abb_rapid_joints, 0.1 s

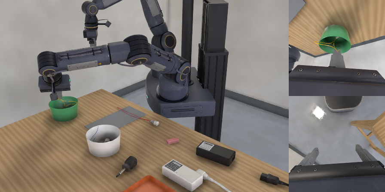R joints -28 24 -7 93 -17 72 28, 445 -110 942, 0 0 -100, 0 100 0, 110. L joints 43 46 42 53 -14 90 -98, 554 361 910, 3 -58 -82, 100 6 0, 0. Torso joints 398. Camera 283 1571 1474, -5 -90 -43, -100 7 -2
T_ROB_R: MoveAbsJ [-27.6,23.6,-6.6,92.7,-16.8,72.1,27.6], vmax, fine, tool0;
T_ROB_R: g_MoveTo 110.0;
T_ROB_L: MoveAbsJ [42.8,45.7,42.3,53.1,-13.6,90.4,-97.5], vmax, fine, tool0;
T_ROB_L: g_MoveTo 0.0;
Set_torso [398.2];

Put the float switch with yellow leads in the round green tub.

T_ROB_L: MoveAbsJ [40.2,43.9,39.3,57.9,-18.9,85.3,-95.4], vmax, fine, tool0;
